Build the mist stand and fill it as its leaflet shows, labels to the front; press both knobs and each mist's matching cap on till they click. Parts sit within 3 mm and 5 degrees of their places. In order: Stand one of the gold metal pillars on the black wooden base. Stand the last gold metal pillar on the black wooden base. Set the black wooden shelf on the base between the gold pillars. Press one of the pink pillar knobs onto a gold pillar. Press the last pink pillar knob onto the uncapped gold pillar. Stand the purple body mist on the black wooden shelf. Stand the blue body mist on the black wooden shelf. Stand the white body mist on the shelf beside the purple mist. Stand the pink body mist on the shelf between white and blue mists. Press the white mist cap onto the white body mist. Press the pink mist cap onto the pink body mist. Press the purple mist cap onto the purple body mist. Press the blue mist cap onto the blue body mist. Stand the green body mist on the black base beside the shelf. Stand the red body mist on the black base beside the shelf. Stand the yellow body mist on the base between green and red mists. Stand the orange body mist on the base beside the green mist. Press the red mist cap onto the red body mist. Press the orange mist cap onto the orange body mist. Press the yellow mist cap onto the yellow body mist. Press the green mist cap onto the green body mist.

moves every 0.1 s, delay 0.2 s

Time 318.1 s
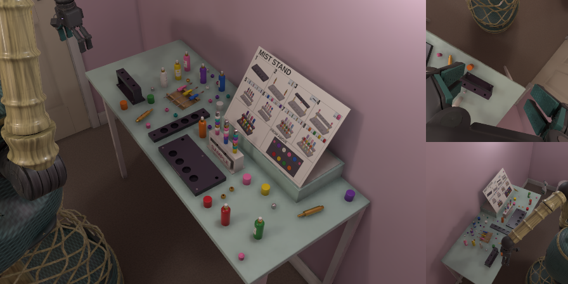C546 R373709583500600501425499566112e384598476

hold
R500498500
R500494500e500494500
R500488500e500487500
R500482500e500482500
R500478500e500480499
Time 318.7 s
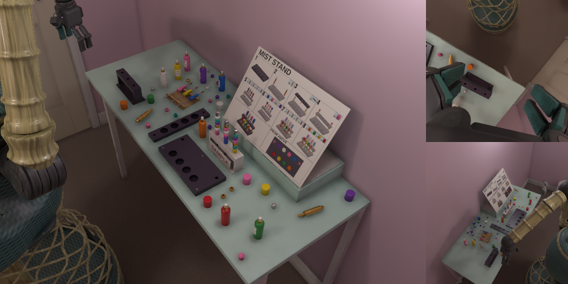C546 R373707583500600501425499566112e384597476

R500475500e500479498
R499476500e500479498
R499478500e500479499
R500480500e500479500
